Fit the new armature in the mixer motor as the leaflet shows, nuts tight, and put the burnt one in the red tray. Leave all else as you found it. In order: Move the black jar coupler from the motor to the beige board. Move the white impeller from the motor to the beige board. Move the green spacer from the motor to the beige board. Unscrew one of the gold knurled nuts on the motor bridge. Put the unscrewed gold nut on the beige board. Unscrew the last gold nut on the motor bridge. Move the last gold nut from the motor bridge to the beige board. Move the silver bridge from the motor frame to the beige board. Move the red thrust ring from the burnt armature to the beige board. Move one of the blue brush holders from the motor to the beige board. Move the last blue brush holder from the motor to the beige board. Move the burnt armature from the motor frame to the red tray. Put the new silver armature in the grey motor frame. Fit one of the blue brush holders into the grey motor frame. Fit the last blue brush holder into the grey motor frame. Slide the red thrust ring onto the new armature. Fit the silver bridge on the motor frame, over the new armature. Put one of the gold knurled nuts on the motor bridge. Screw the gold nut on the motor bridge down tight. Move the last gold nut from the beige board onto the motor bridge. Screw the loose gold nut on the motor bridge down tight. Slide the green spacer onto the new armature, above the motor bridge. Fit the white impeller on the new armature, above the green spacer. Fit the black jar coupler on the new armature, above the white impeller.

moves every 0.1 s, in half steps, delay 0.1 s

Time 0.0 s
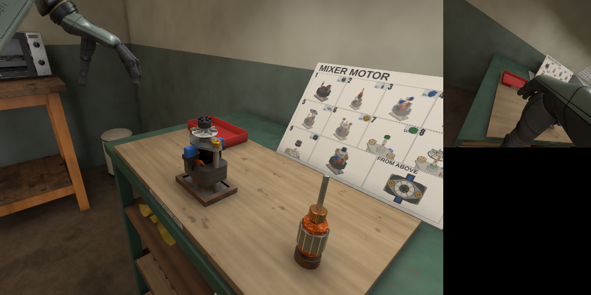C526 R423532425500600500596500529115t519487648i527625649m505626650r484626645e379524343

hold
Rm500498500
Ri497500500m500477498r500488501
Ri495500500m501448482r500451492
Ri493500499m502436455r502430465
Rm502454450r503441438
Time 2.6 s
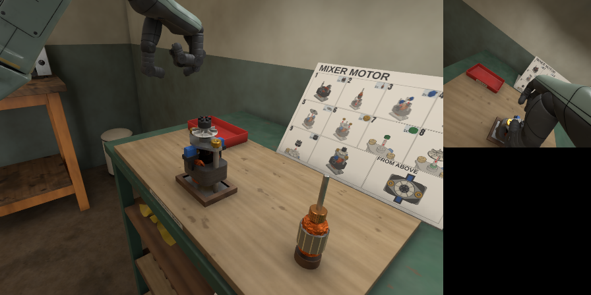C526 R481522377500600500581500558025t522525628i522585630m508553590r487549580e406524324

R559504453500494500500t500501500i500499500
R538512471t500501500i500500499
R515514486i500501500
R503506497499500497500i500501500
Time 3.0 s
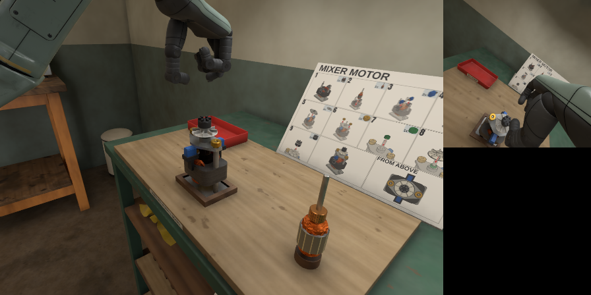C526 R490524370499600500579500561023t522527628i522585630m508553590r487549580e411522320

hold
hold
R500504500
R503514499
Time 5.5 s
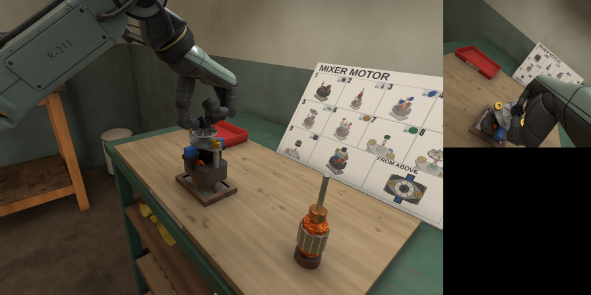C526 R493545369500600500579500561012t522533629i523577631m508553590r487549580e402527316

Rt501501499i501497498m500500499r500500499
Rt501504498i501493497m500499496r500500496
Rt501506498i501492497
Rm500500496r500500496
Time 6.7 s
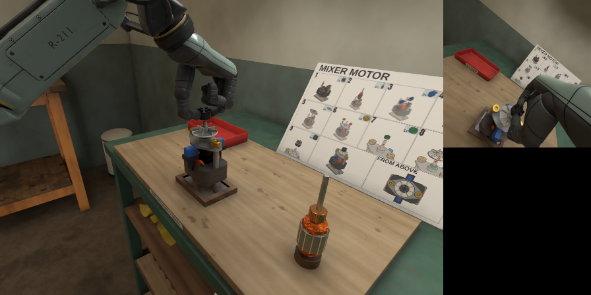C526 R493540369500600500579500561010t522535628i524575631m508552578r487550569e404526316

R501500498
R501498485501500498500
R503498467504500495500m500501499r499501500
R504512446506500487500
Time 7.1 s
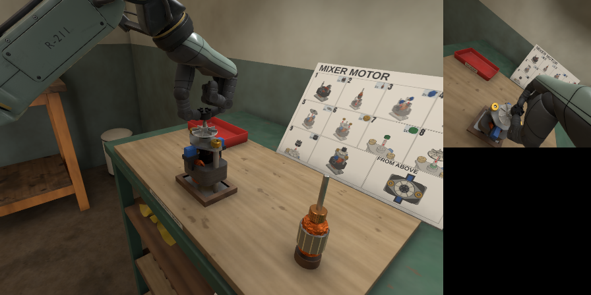C526 R494540365502600501579498561010t522535628i524576631m508553577r487551567e403527315

R504534432509500480500
R504554427509500480500
R504570432506500483500
R507582443503500492500
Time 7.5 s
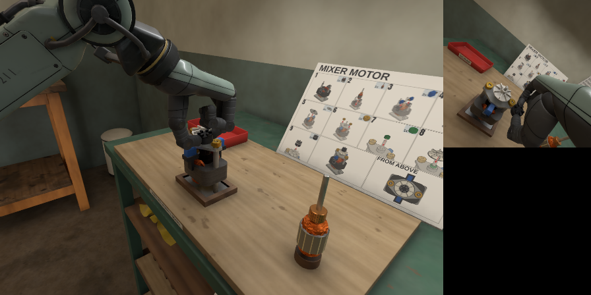C526 R495551350516598507578483561011t522535628i524576631m508554576r486552568e388531306

R508588452499500504500
R509590461493500514500
R508590471491500520500
R506580483492500518500
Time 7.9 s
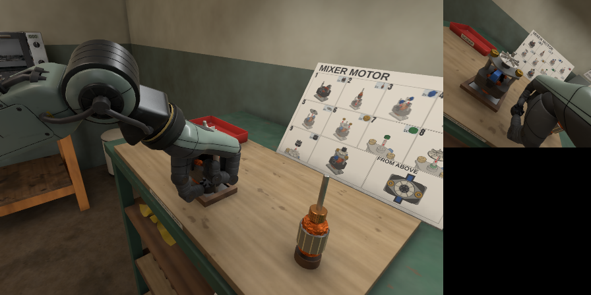C526 R497571341506600504579493561011t522535628i524576631m508554576r486552568e389531304

R503564492493500514500
R501544496495500509500
R498528499
R500512500
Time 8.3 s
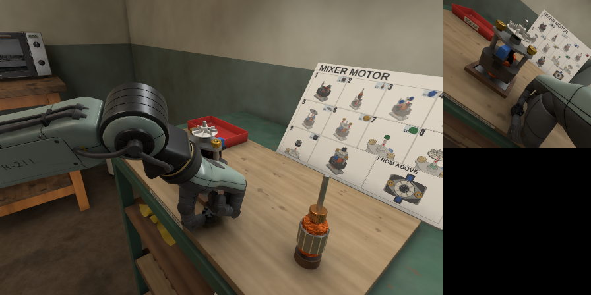C526 R497582340499600500579501562011t522535628i524576631m508554576r486552568e392531304

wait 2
Rt500504498i501494498
Rt500501499i500498499
Rt500499500i500501500
hold
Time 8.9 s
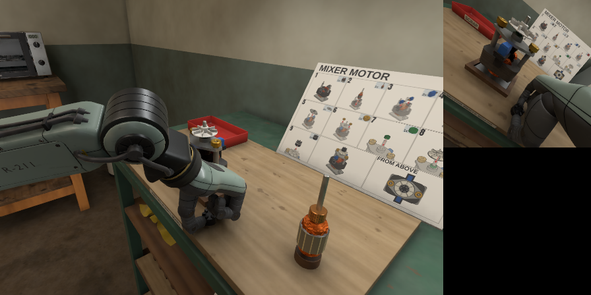C526 R497582340499600500579501562011t522535628i523576631m508554576r486552568e392531304

Rt500499500
Rt500499500i500501500
Rt500496500i500503499
Rt500492501i499508499m500499504r500499503
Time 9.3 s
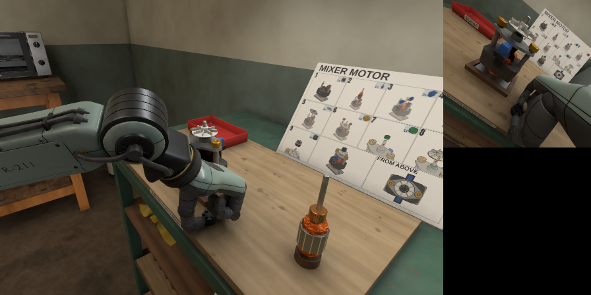C526 R497582340499600500579501562014t522533629i523578631m508554576r486552568e392531304

Rt500492500i499509500m500500507r501498507
Rt500497500i499505500m500500507r501497508
Rm500500507r500498507
Rm500499506r500499505
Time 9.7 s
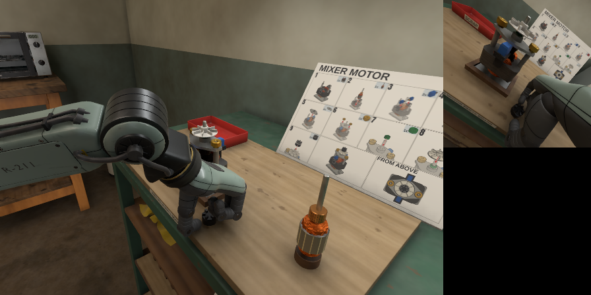C526 R497582340499600500579501562025t522526629i522586630m508553583r487549575e392531304

Rm500499505
Rr500500502
R500496500
R500482500m500500501
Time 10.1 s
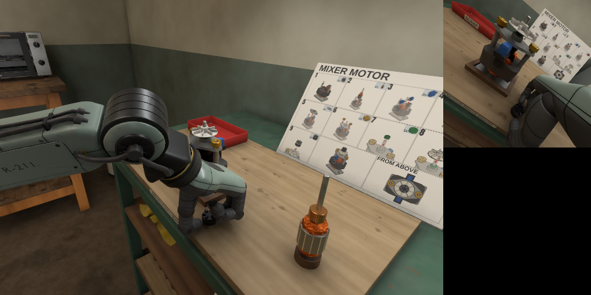C526 R497582340499600500579501562023t522527629i522586630m508552589r486548579e392531304

R500466500501500498500
R497446503503500492500
R496430507505500487500
R492420516508500482500
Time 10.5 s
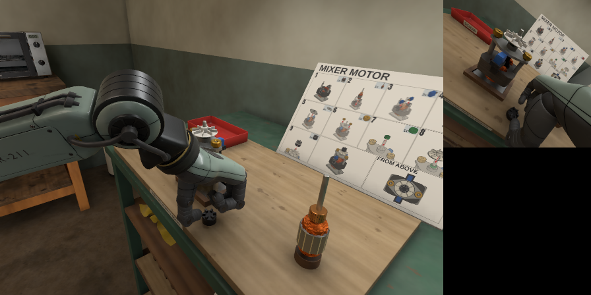C526 R497573340504600502579496561023t522527629i522586630m508552590r486548580e390531304

R492414529510500478500
R491414544508500484500
R492418554
R496424566498500506500
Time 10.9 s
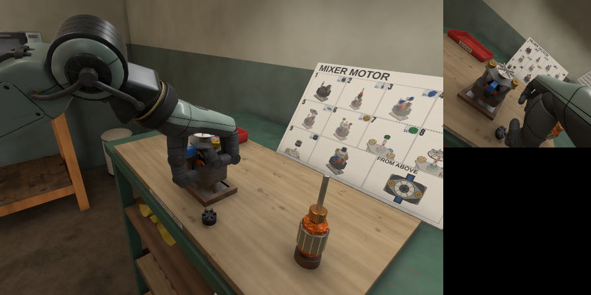C526 R495554348517598507578482561023t522527629i522586630m508552590r486548580e387532305

R498432573492500516500
R498446573490500522500
R496462568492500523500
R496482549495498515500
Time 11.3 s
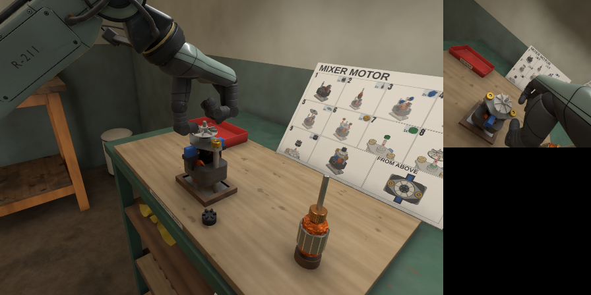C526 R494540364505600502579495561023t522527629i522586630m508552590r486548580e403527315

R497498528
R498504512
hold
hold
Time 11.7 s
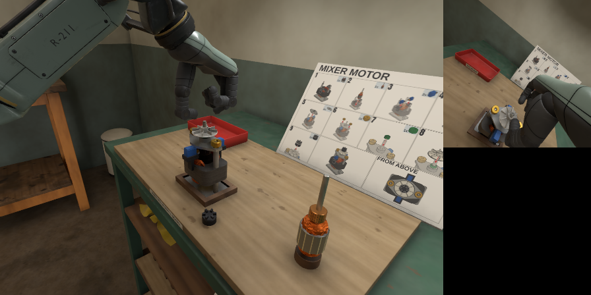C526 R494539369500600500579500562023t522527629i522586630m508552590r486548580e405526317

hold
R500516500499502502500t500504500i500497500
R500530500t500505500i500495500
R500532500
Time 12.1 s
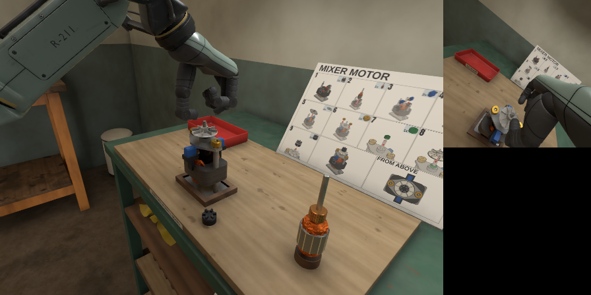C526 R494542369499600500579501561021t522529629i523584630m508552590r486548580e404526316

R500526500i500496501
R500516500t500501500i500498500
Rt500501500
Rt500500499i500497499
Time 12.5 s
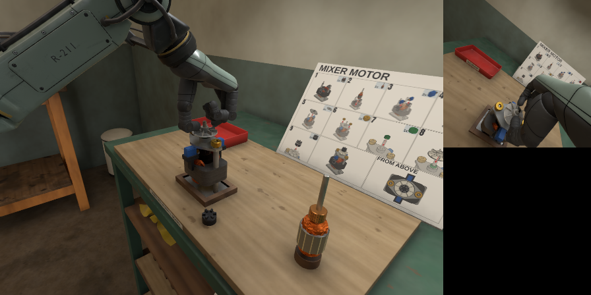C526 R494546369499600500579501561015t522532629i523580630m508552590r486548580e402527316

Rt501503498i501495498m500500497r500501497
Rt501506498i502492498m500500496r500500496
Ri501493498m500500496
Rt499499502i499502502m500500503r500500503
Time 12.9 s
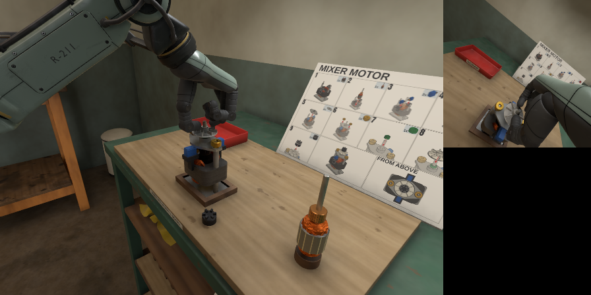C526 R494546369499600500579501561008t523536627i525573628m508552586r486549576e402527316

Rt499500502i499501503r500500504
Rt499502501i500498502
Rt500504500
Rt500505500i501495500
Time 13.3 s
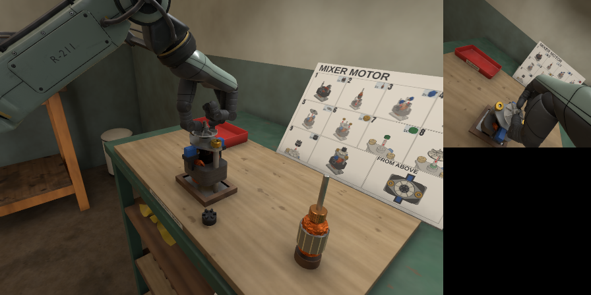C526 R494546369500600500579500561005t522538629i524572631m508552590r486548580e402527316

Rt500504500i500495500
Rt500498500i500495500
Rt500499499i500499499
Rt501503498i501497498m500500498r500500498
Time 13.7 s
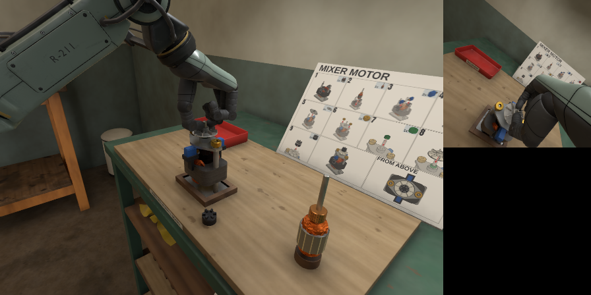C526 R494546369500600500579500561002t522539629i524568631m508552590r486548580e402527316

Rm500500496r500500497
R500498500i501497499r500500496
R500486500t500504499i500496499m500500496r500500496
R500472500t500505499i500495498m500500496
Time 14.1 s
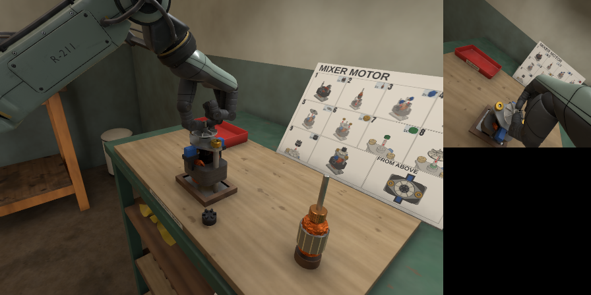C526 R494546369499600500579501561002t522539628i525568631m508552586r486548576e403526316

R500464500t501506498m500500496r500501497
R500464500t501507497i501494497m500500496r500501497
R500478500
Rt501508496i502492496m500501497r500501497
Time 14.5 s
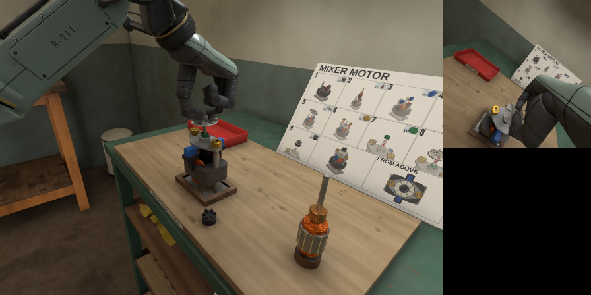C526 R494539369500600500579500561001t522540629i524568631m508552581r486549572e406525317

R500500500
Rt501509496m500501497r500501497
R497498501
R485494507
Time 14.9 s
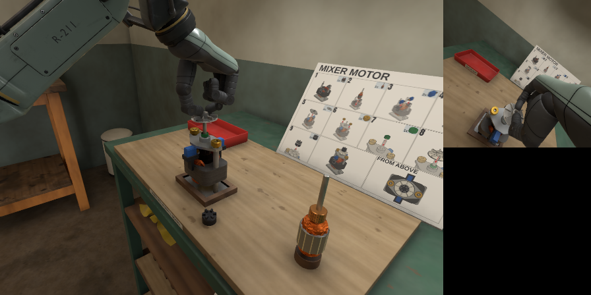C526 R494538369499600500579501561002t522540629i525567631m508554578r486551569e406525317

R469494517503500497500m500500499r500501499
R445504530504500493500
R427518540506500489500
R422540541506500489500
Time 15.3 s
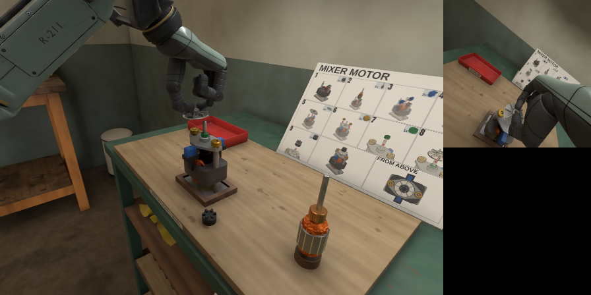C526 R485539375503600502579496561002t522540629i525567631m508554576r486552568e395529316

R428560538506500494500
R440578532
R455590525499498502500
R468596519496498507500
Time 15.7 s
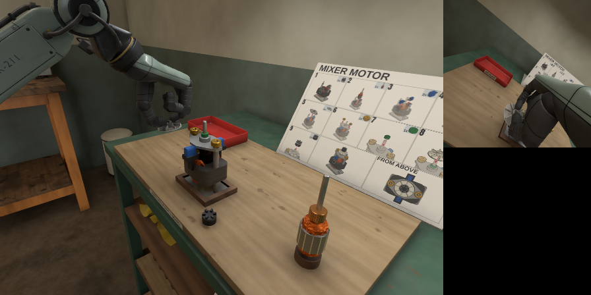C526 R470553383507600505579491561002t522540629i525567631m508554576r486552568e381532310

R478598516495500509500
R486590510495500509500
R492576504497500508500
R498552499499500504500
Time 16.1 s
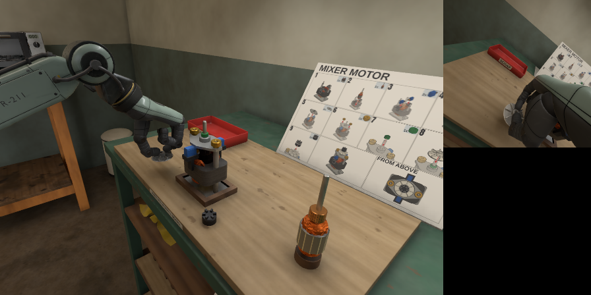C526 R466574386501600500579499561002t522540629i525567631m508554576r486552568e379533309

R501532498
R500514500
hold
hold
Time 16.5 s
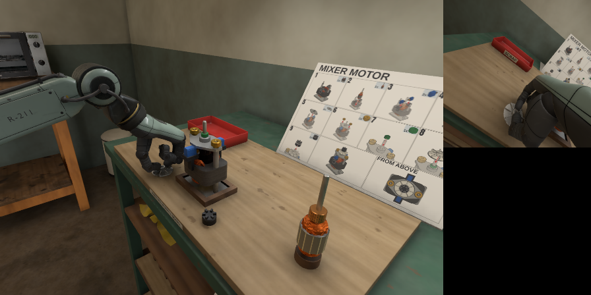C526 R465580386500600500579500561002t522540629i525567631m508554576r486552568e379533309

hold
Rt501505498i500496498
Rt500500501i500499500
Rt500499500i500501500
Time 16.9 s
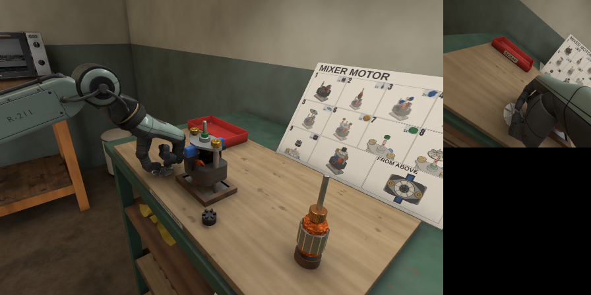C526 R465580386500600500579500561002t522540629i525567631m508554576r486552568e379533309

hold
Rt500498500i500502500
Rt500497500i499505500m500499504r500499503
Rt500494500i499508500m500500507r500498507
